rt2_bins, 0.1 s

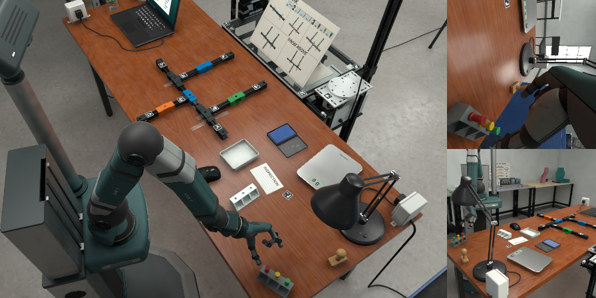R 502 -173 119, 27 -64 -72, 91 41 -2, 52, tips 15 1 124, 15 91 125, 7 44 74. Base. Camera 237 -612 1277, 16 59 -79, 97 -25 0

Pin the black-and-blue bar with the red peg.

0 125 122 124 129 127 124 161 128 133 128 128 124 128 128 128 128 128 128 128
